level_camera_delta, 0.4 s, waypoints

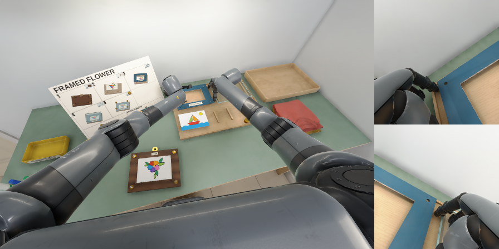R 157 628 643, -11 99 -1, -13 0 99, 65, tips 17 -9 123, 29 101 125, 6 44 75, -13 40 67. L -92 625 600, -1 100 2, 35 2 -94, 64, tips 17 8 123, 29 -101 125, 6 -44 75, -13 -40 66. Base. Head -9 57. Camera 1410, 0 84 54, 100 0 0

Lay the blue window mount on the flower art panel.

R491500497500500500499t500501500i500500500m500500500r500500500 L507501502502500492499t500500501i500500500m500500500r500500499 B500500500
